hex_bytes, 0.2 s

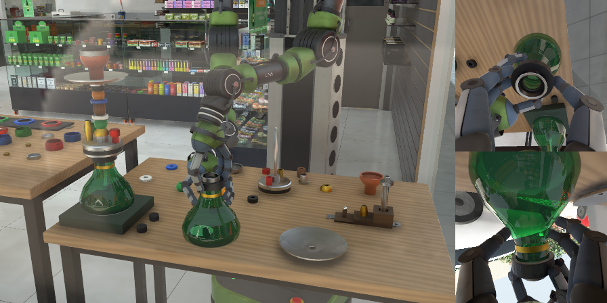R -44 476 1079, 18 47 -86, 98 0 21, 64, tips 0 -41 144, 12 45 146, -12 35 147. L -40 422 1070, 8 99 8, -64 11 -76, 62, tips 0 43 145, 12 -35 146, -12 -38 147. Base. Camera 1277, 0 31 95, 100 0 0

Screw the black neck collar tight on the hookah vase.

8068007D58008008007588007D880B8008277FD8008338028047F77858027F07877A880082A8008007D28018007D4801800800800
